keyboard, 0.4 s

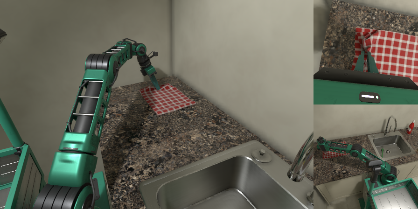R -21 516 1082, 34 93 14, 40 -1 -92, 12. Camera 1444, -3 51 86, 100 5 0

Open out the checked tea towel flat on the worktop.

> d14 r60 s32 i1 j2 x6
